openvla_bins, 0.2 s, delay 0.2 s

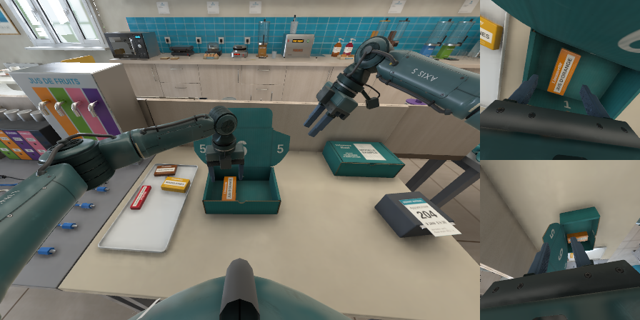R 216 -99 504, -41 65 64, 0 70 -72, 41. L -45 57 560, 0 76 65, 99 -7 8, 82. Base. Head 0 40. Camera 501, 0 -77 -64

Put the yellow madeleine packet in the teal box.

128 128 128 128 128 128 94 107 131 124 129 105 109 190 128 128 128 128 128
